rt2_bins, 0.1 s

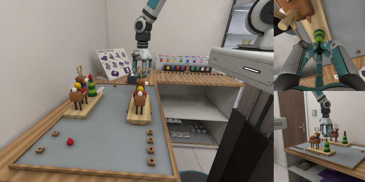R 452 -234 1052, 0 0 -100, 23 -97 0, 21, tips 0 -19 147, 18 -6 146, 11 15 146, -11 15 147, -17 -6 146. Base. Camera 441 468 1249, 4 -92 -39, -100 -6 3

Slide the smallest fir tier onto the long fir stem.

0 128 128 128 128 128 128 245 128 128 128 128 128 128 128 128 128 127 128 128 128 127 129 128 128 128
